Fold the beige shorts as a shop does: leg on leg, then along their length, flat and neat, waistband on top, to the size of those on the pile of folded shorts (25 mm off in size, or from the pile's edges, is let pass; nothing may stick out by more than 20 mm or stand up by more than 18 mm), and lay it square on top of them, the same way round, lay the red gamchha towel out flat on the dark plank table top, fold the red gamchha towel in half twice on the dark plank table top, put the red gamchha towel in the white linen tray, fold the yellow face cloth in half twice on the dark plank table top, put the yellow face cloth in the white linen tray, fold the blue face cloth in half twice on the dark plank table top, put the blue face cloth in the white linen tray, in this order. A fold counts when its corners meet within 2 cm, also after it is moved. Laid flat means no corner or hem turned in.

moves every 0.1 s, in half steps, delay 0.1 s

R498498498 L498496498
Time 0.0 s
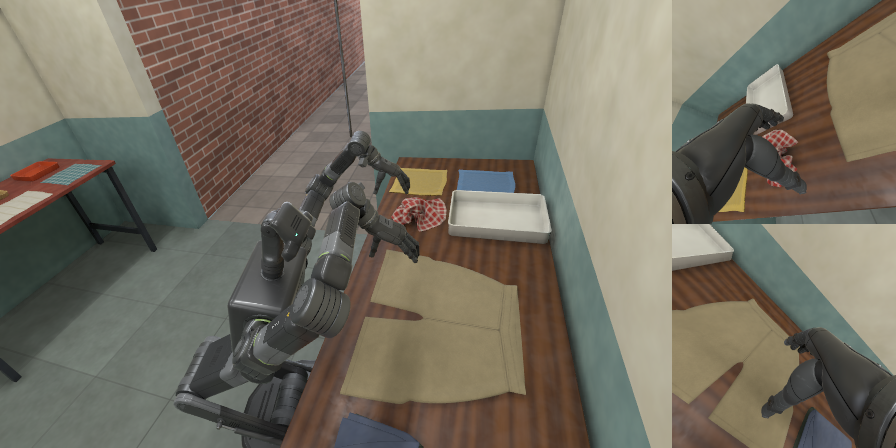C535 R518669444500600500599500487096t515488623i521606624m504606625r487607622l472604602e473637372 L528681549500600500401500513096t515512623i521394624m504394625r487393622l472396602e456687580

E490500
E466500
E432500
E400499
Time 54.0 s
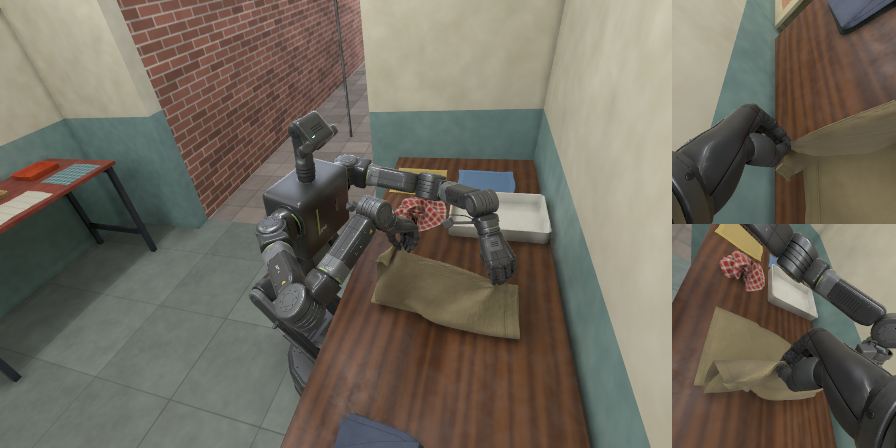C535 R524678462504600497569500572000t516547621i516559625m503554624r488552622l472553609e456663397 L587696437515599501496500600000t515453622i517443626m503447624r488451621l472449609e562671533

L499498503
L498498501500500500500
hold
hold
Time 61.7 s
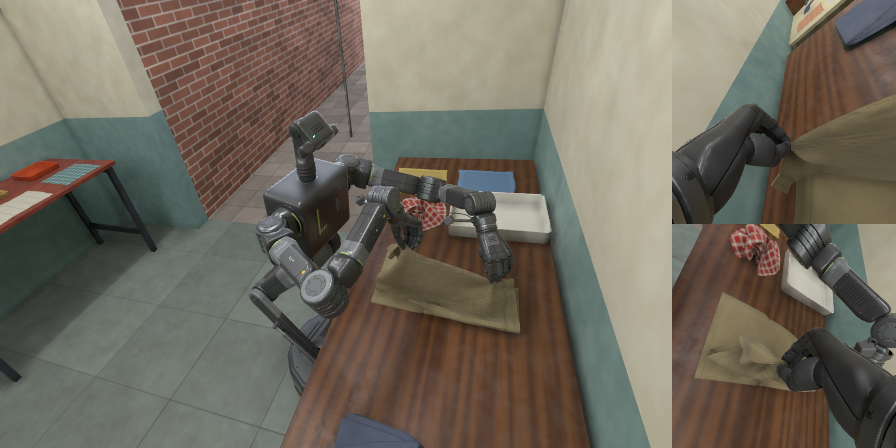C535 R528685469498598478566518573000t516547621i516559625m503554624r488551621l472553609e471660404 L588701444508598482496519598000t515453622i517443626m503447624r488451621l472449609e565683548

R480488442510502496500e438510470 L486490459510500496500
R478488440511502495500e434514471 L484490460511500495500
R478490440514502496500e433520474 L484492460513500494500
R480492439514502496500 L485494458516500495500
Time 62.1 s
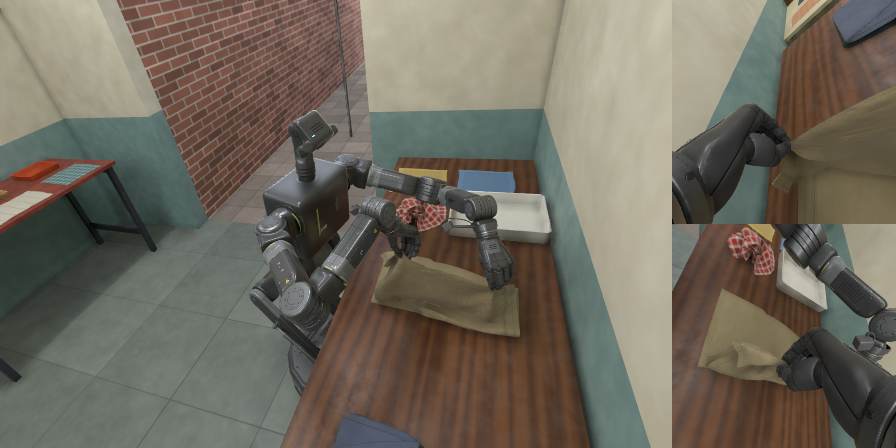C535 R524683457500599485568511573000t516547621i516559625m503554624r488551621l472553609e459663398 L585700435510599489497511599000t515453622i517443626m503447624r488451621l472449609e563678538

R478494440514502496500 L486494459516500495500
R482494450512504497500 L487496465513500494500
R486496464510502496500 L489496476508500495500
R494496483 L495496489
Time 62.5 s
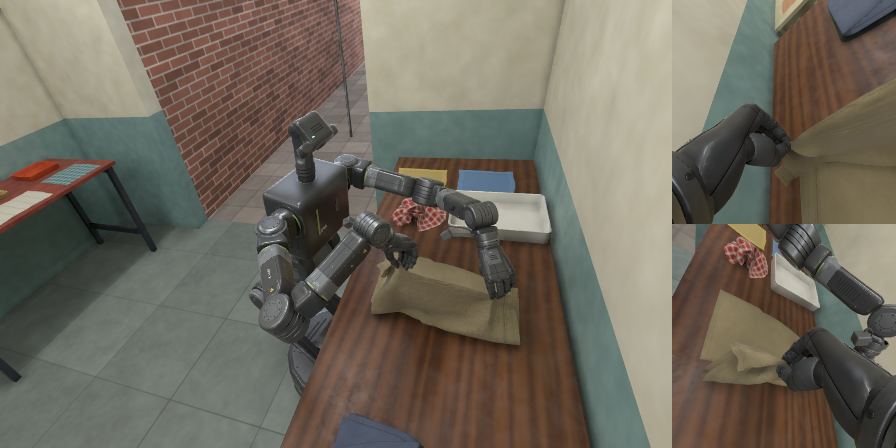C535 R520682446503600495569502572000t516547621i516559625m503554624r488551621l472553609e446667394 L583700428513599499497501600000t515453622i517443626m503447624r488451621l472449609e558672526

R498498497502500499500
L502498503500500500500
hold
hold
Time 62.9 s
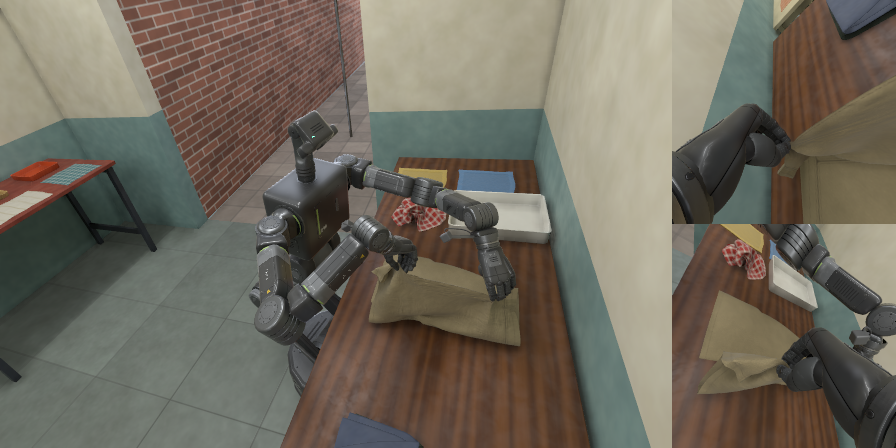C535 R520682445504600497569500572000t516547621i516559625m503554624r488551621l472553609e443668394 L583700427514599500497500600000t515453622i517443626m503447624r488451621l472449609e556671523

L497496502
hold
hold
R502496506
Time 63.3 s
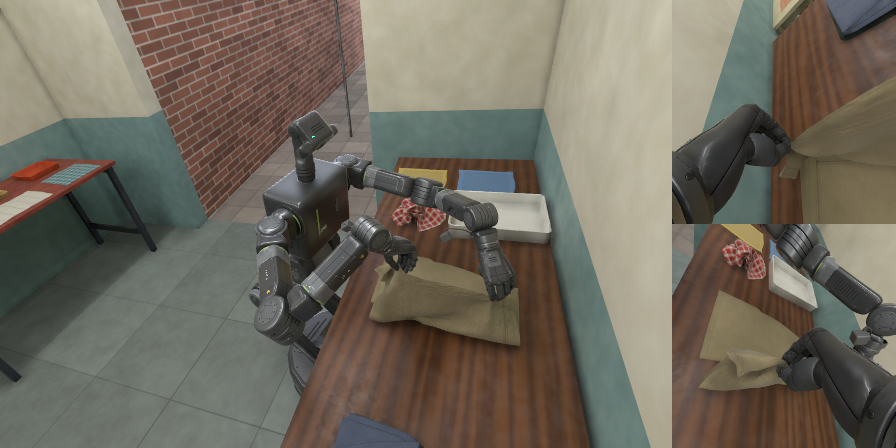C535 R520682444503600497569500572000t516547621i516559625m503554624r488551621l472553609e443668394 L582700427514599500497500600000t515453622i517443626m503447624r488451621l472449609e556670523

hold
hold
R498498504
hold
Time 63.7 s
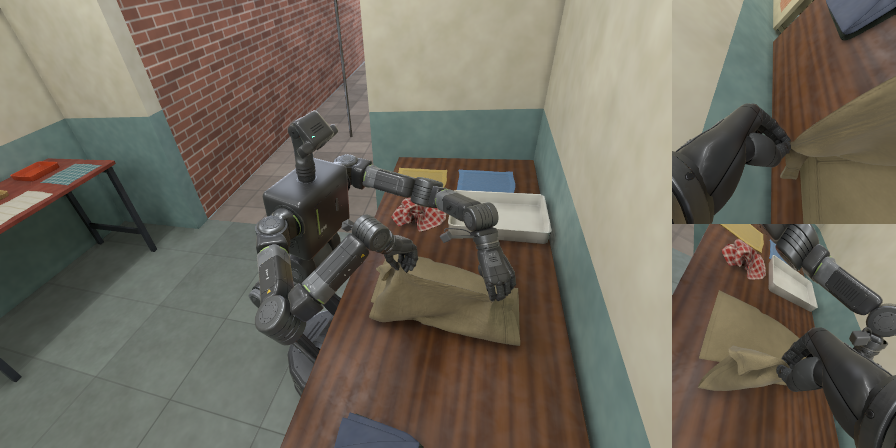C535 R520682445503600496569500572000t516547621i516559625m503554624r488551621l472553609e444668394 L582700427514599500497500600000t515453622i517443626m503447624r488451621l472449609e556670523

hold
hold
hold
hold
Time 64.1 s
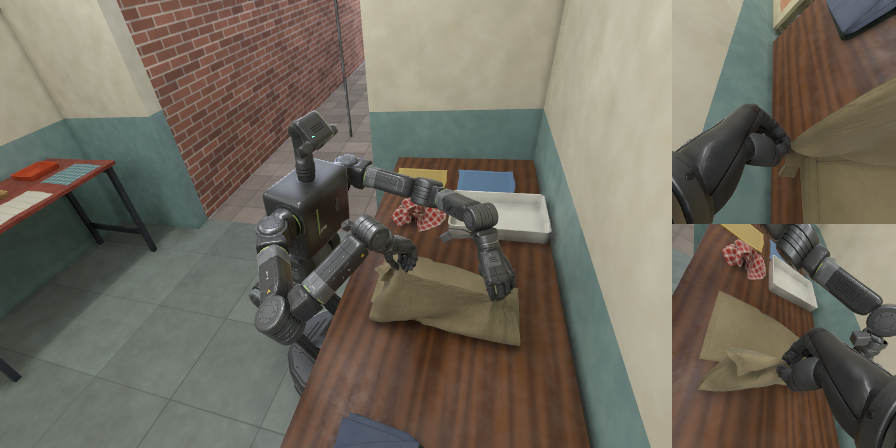C535 R520682445503600496569500572000t516547621i516559625m503554624r488551621l472553609e443668394 L582700427514599500497500600000t515453622i517443626m503447624r488451621l472449609e556670523

hold
hold
hold
hold
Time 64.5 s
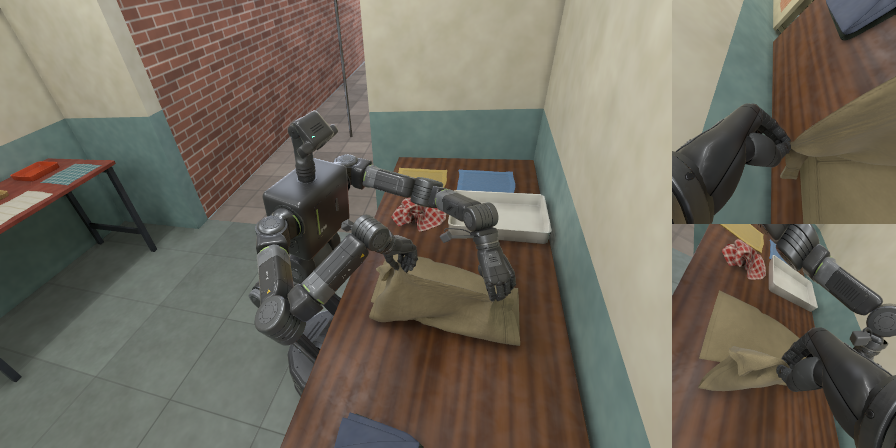C535 R520682445503600496569500572000t516547621i516559625m503554624r488551621l472553609e443668394 L582700427514599500497500600000t515453622i517443626m503447624r488451621l472449609e556670523

hold
R501508509 L500506507
R502520515 L502514511
R505534523 L504526517
